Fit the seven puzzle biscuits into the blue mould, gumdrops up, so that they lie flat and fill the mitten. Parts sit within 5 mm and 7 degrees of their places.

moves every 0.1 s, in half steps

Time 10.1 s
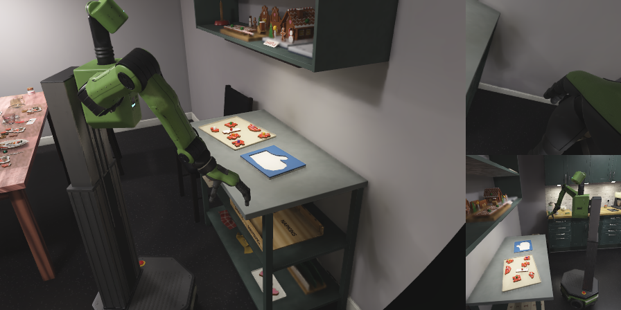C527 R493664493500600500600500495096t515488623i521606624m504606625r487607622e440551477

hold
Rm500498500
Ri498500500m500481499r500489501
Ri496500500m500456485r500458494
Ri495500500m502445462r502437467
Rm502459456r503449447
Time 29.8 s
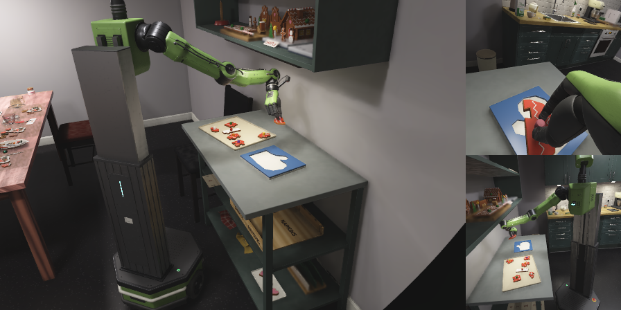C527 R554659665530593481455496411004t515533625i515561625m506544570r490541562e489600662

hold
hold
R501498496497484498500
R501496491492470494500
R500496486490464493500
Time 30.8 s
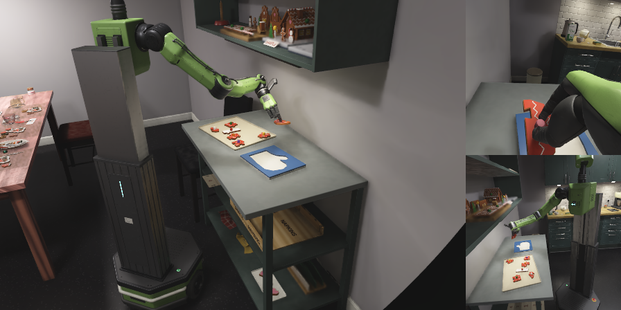C527 R554659658546588487500485401004t515533625i515561625m506544570r490541562e484609637

R492510473490464493500
R492510470492464494500
R494514467492464494500
R495516465492464494500
R496518463492464497500
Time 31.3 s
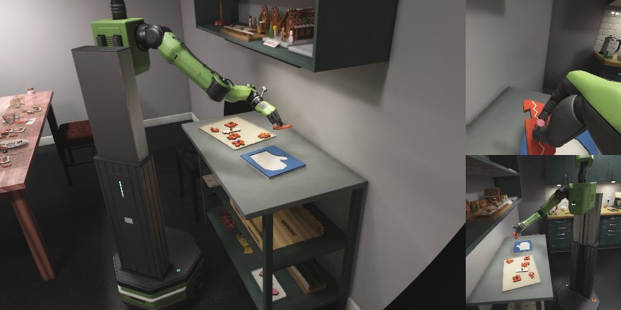C527 R552663649554584497533476409004t515533625i515561625m506544570r490541562e482606617

R496522463493464500500
R497526462495464504500
R498528460495464507500
R500530461496464509500
R502534462496466512500
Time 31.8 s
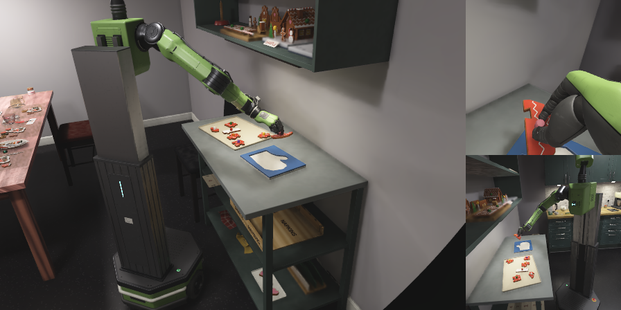C527 R552670639548587511563475427004t515533625i515561625m506544570r490541562e483594602

R503536463498466513500
R503536463499466516500
R503536463499468519500
R505536465499468519500
R504536466501468520500
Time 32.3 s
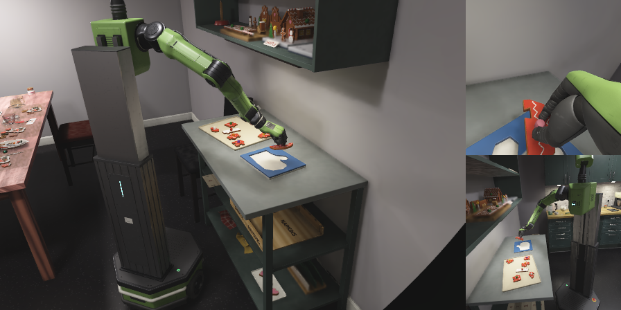C527 R553681630528594522586486450004t515533625i515561625m506544570r490541562e484585597

R502536470501468520500
R499534470502468518500
R498532472503468517500
R495530472505466513500
R492530473506464509500
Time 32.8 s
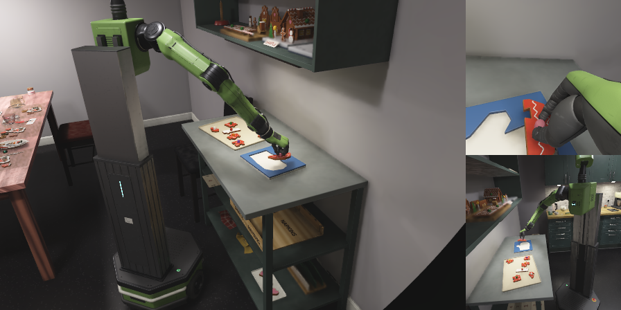C527 R551690622505595530598501479004t515533625i515561625m506544570r490541562e481588595

R488528475508464506500
R484526477508466503500
R486526485507474497500
R490528493505486493500
R496518499t500504499i500498500
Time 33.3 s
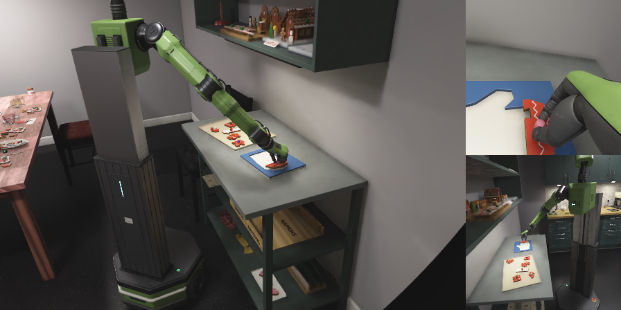C527 R548697617498594535600501502004t515533625i515561625m506544570r490541562e475599598

hold
R500500500
hold
hold
R496498499
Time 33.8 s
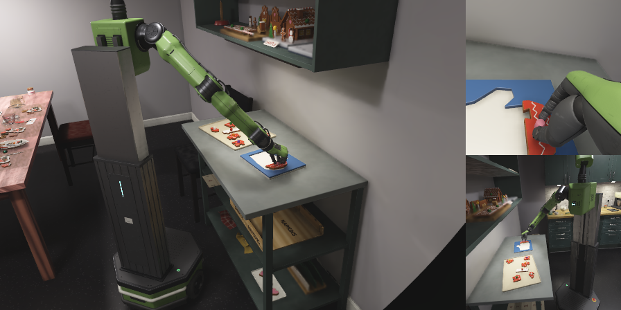C527 R548698617498594535600501502004t515534625i515561626m506544570r490541562e475600599

R494498498501500503500
R497498498502502501500
hold
R500498500500500500500
hold
hold
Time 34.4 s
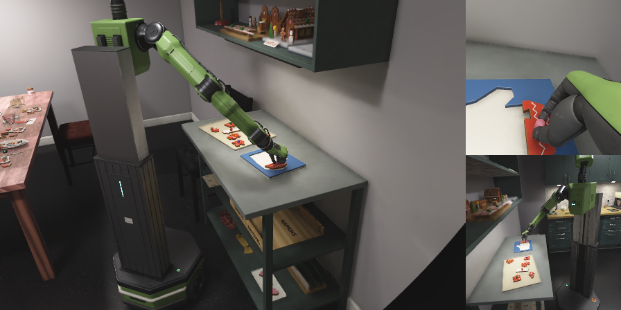C527 R547697617498593536600502501004t515534625i515561626m506544570r490541562e475600598

R497498501
R499496502499500502500
R499500502
R499506502499500497500
R500510500
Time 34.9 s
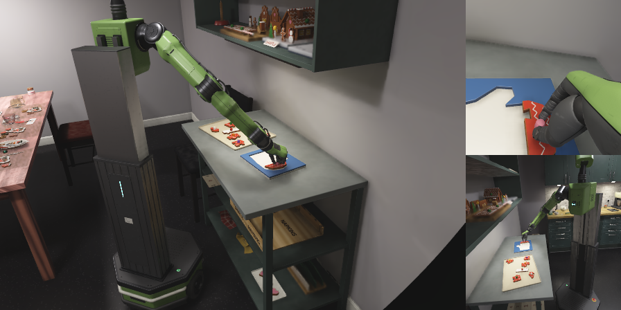C527 R547698617498594535600502502004t515534625i515561626m506544570r490541562e475600598

R498512499
R497512501501500498500
R497510501501500498500
hold
Ri501496499
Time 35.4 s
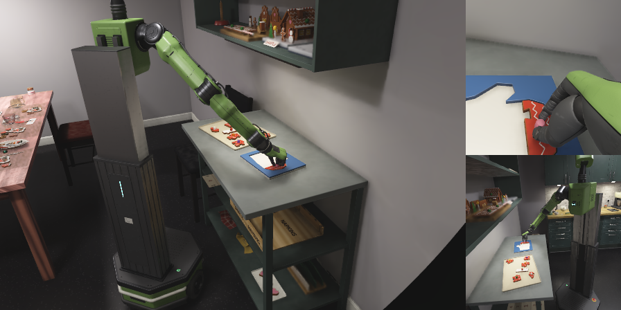C527 R547701617499593536600500501004t515534625i515561626m506544570r490541562e473603600

hold
hold
hold
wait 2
R502498501
hold
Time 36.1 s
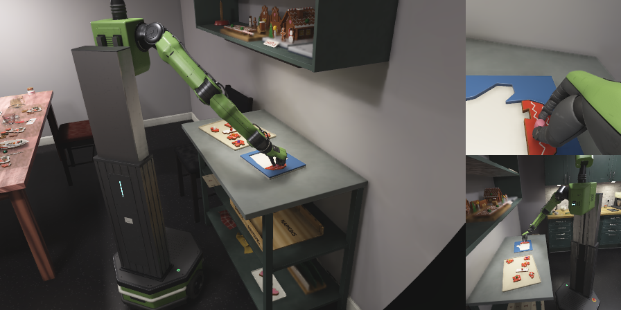C527 R547700617500593536600500501003t515534625i516561626m506544570r490541562e473603600

hold
hold
R500498500499504502500
R498496499499506502500
hold
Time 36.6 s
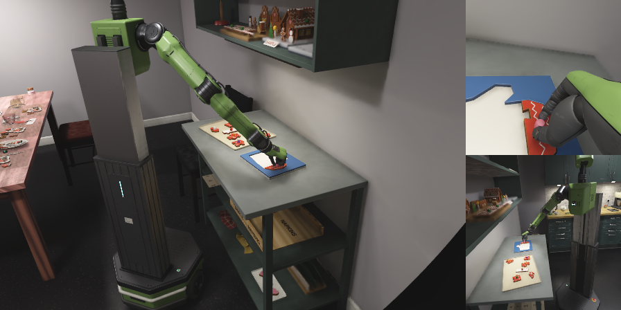C527 R547700617499594535600501499003t515534625i516561626m506544570r490541562e474602600

R500500500t500502499i500497499
Rt500501500i500499500
R499498502t500499500i500501500
Rt500498500i500503500
R500492500499500502500t500497500i500504500
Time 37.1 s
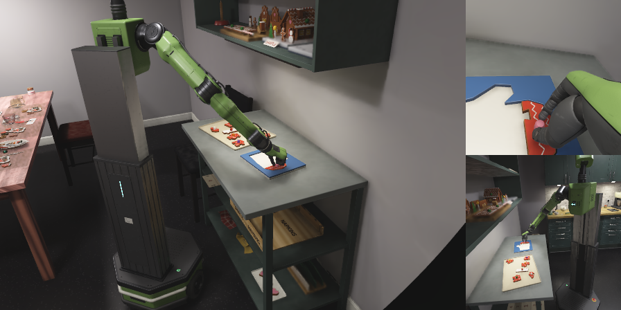C527 R547700617499594535600501499006t515532625i516563626m506544570r490541562e474602599

R502478501499502504500t500496500i499505500
R502468504498508506500t500494500i499505500m500500502r500500502
R501472513495518507500r500500503
R497478522493530503500m500500502
R491482528496536499500m500500502r500500502
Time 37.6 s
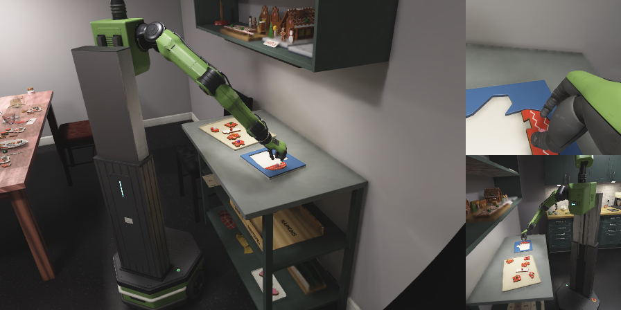C527 R547693621501595532598505482015t515526625i515568626m506544572r490541565e478592595

R484484530495536497500m500500502
R476486532496534492500
R472488534498534492500
R465492537500534490500i500499499
R463494540500534490500
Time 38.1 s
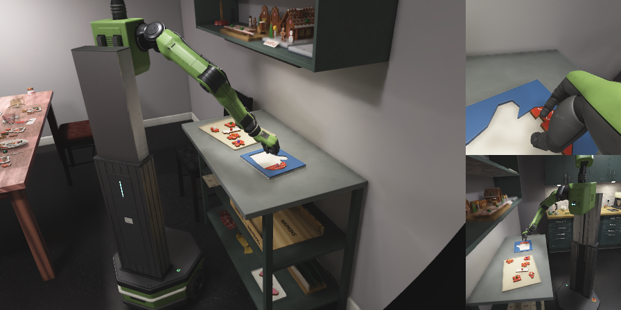C527 R540690630518595527587498451015t515526625i515568625m506543574r490540566e479589594

R461496543501534491500
R458496547502536494500
R459498549502536494500
R460498550502536497500
R461500553503536499500
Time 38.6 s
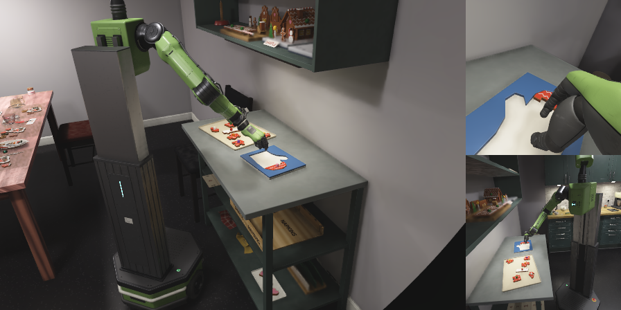C527 R530689643531593521565495424015t515526625i515567625m506544574r490540566e472603598

R463502554502536501500
R464504553502536504500
R466504552501534506500
R466504552501534506500
R468504551503534507500
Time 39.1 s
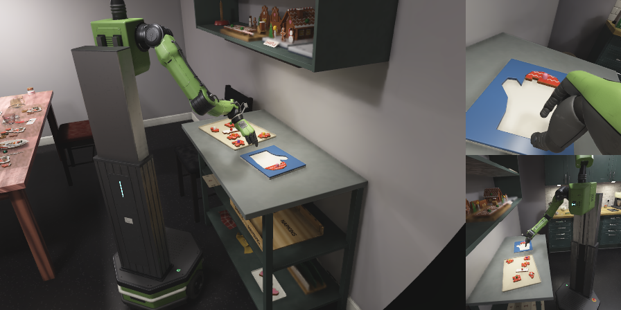C527 R521690657532594512537499407015t515526625i515567625m506544574r490540566e465618612

R468504551502536508500
R469504552500536507500
R469502552500534507500
R468502551500534507500
R468502551497536508500
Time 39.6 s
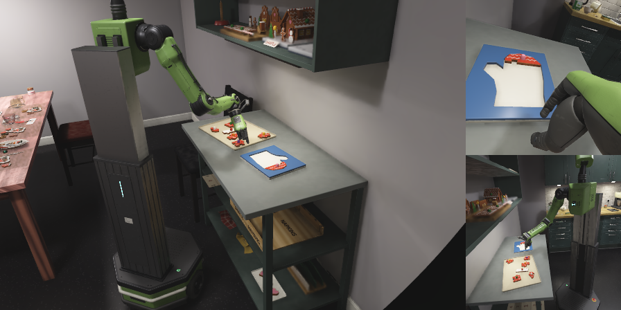C527 R512691670528596502504500400015t515526625i515567625m506544574r490540566e461627633

R469500549497532508500
R480500532499520504500
hold
hold
hold
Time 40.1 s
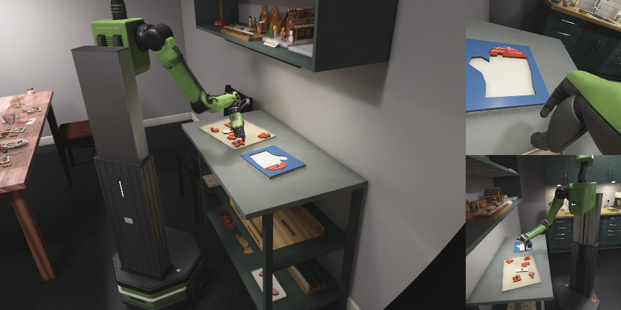C527 R508691676525597497492499400015t515526625i515567625m506544574r490540566e460629643

hold
R502500501500500500500
hold
R502500501
hold
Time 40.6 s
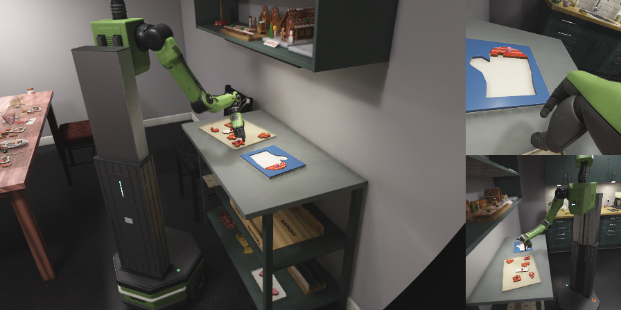C527 R509691676525597497492499400015t515526625i515567625m506544574r490540566e460628643

hold
R500500500
B500500501
B500500510
B500500526
R499500502 B500500543
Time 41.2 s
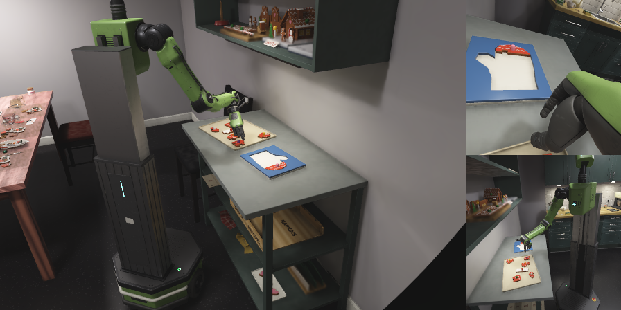C527 R507691682525597499497499400015t515526625i515567625m506544574r490540566e460628646

B500500556
B500500564
R499498502 B500500565
B500500558
B500500547
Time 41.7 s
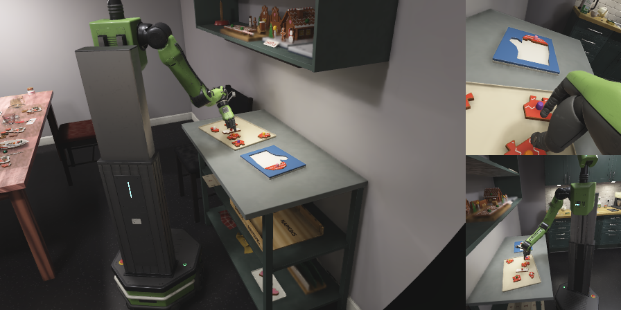C527 R495691712525597504519499402015t515526625i515567625m506544574r490540566e457628666

B500500532
B500500514
R501502498
hold
hold
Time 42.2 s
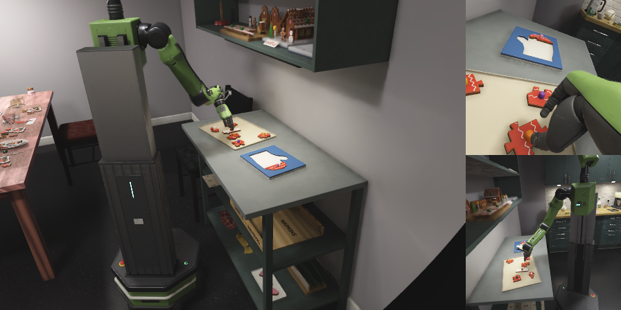C527 R492691716525597505523499403015t515526625i515567625m506544574r490540566e456628670

hold
hold
R505518503502500501500
R510534507503500502500
R508536506503500502500
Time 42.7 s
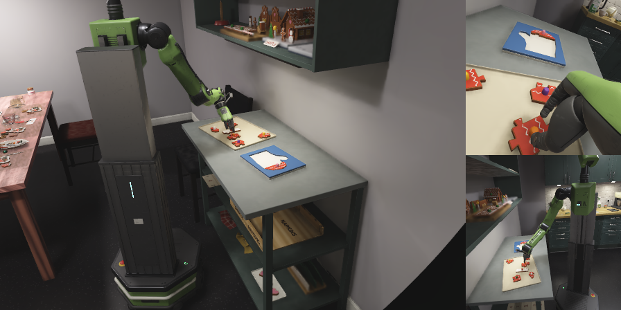C527 R493696717524597507523501403015t515526625i515567625m506544574r490540566e455628672

R503532502503500502500
R502526501
R500518500501500503500t500505500i500497500
R500510500t500506500i500496500
R500506500
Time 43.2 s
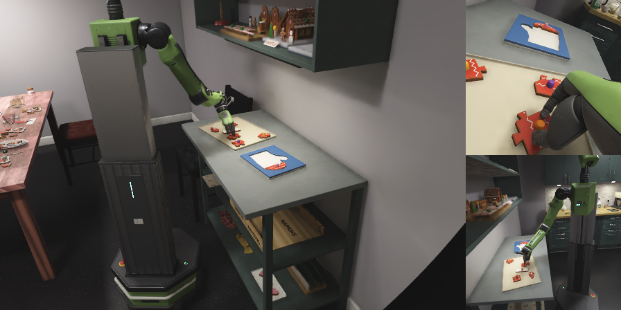C527 R494701717522597507523502403009t515530625i515565625m506544574r490540566e454628674

R500504500t500504500i500496500
R497502501t500503500i500496500
Ri500499500
R500500500t500503499i500498499m500500498r500500499
Rt500504499i500497499m500500497r500500498
Rr500500497
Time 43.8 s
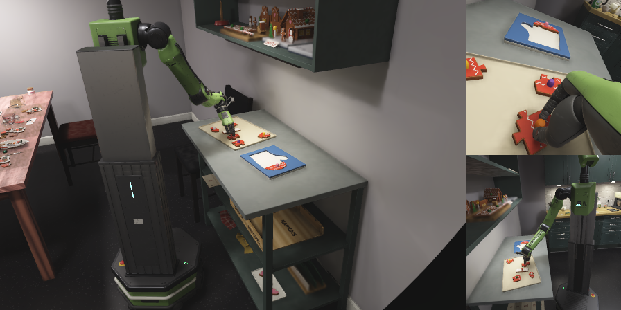C527 R494702717522597507523502403004t515534624i515561625m506544572r490541564e454628675

R500490500m500500498
R500480500499500497500
R498472499m500500499r500500499
R498464499498500496500m500500499
R500456500498500496500
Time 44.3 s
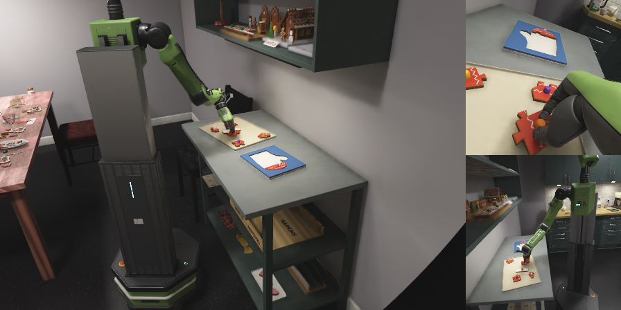C527 R493695717524597507523501403004t515534624i515561625m507544570r490541562e455628672

R500452500498500496500
R500468500
hold
hold
hold
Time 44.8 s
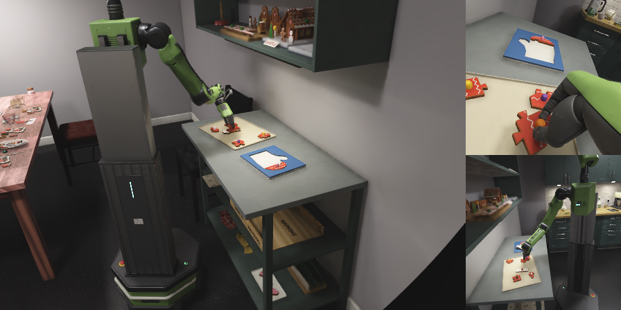C527 R494690717526596506523499403004t515534624i515561625m507544570r490540562e457628671

B500500495
R498500499500500500500 B500500482
B500500469
B500500466
R501500498 B500500476
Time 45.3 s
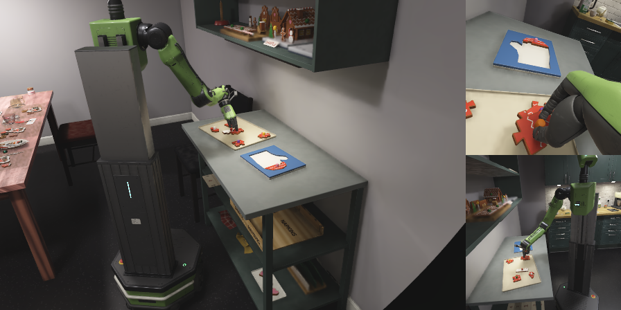C527 R499690707526596503515499401004t515534624i515561625m507544570r490540562e459628665

hold
R498498503
hold
hold
hold
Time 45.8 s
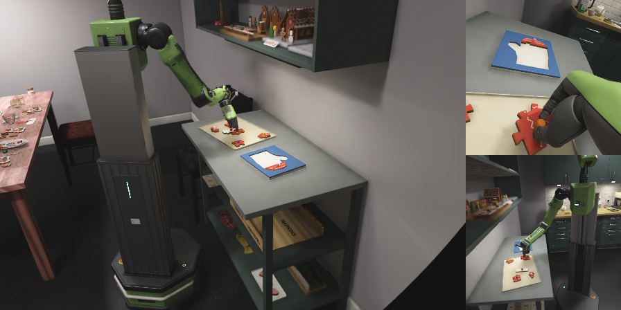C527 R500690706526596503514499401004t515534624i515561625m507544570r490540562e459628664

hold
R510494482501484498500
R522490464502468497500
R528488452502464494500
R531488444501464491500
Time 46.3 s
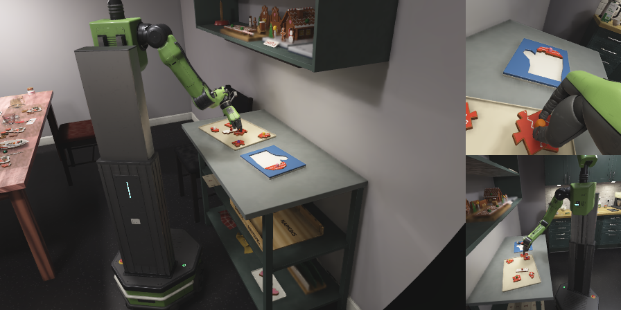C527 R504688699528596510535500406004t515534624i515561625m507544570r490540562e462626652

R536488440500464490500
R540488435498464489500
R545488427496466488500
R548490419494466488500
R555492414492468490500
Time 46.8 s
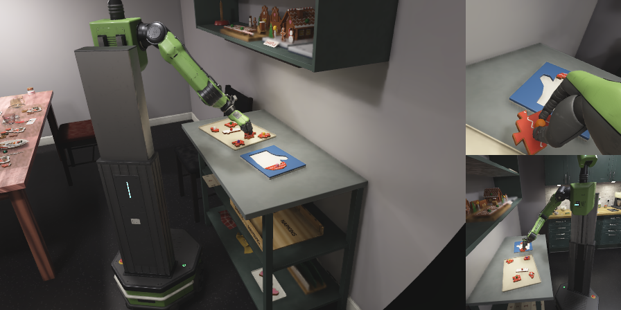C527 R517685679533593517564491424004t515534624i515561625m507544570r490540562e473613627

R557494410492468490500
R560496410492470494500
R561500411491472499500
R561506411491474503500
R561510411493474507500
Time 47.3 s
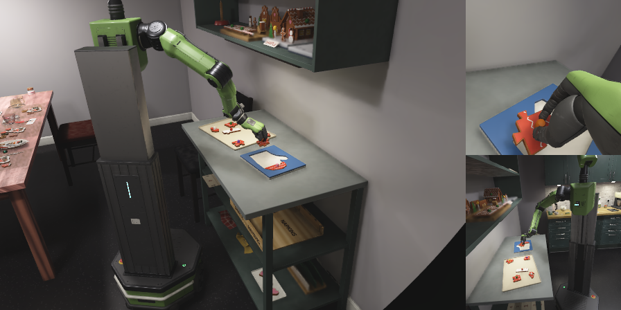C527 R533686655530594519582485445004t515534624i515561625m507544570r490540562e484590615

R562518414494474513500
R561526415493474517500
R549534425496476519500
R537538436499478519500
R519536462501484513500
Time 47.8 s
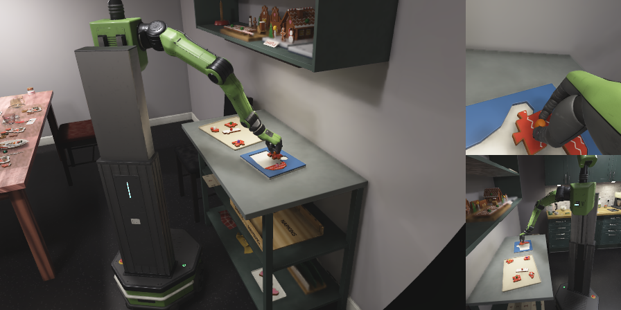C527 R546694634510597520594498465004t515534624i515561625m507544570r490540562e485585612

R507530486501492506500
R501518498
R500506500
hold
R500500500500500500500
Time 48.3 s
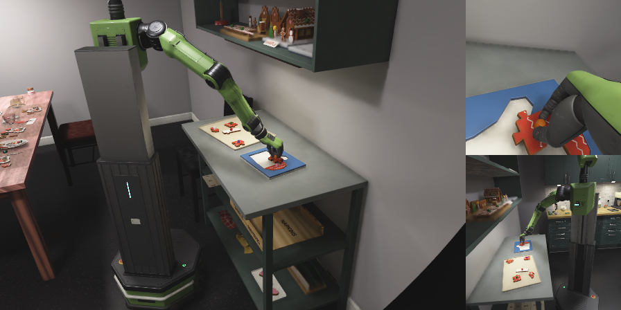C527 R547698633508597521594499467004t515534624i515561625m507544570r490540562e483591612

hold
hold
R497500501
R496500499502498501500
hold
R500500500500500500500
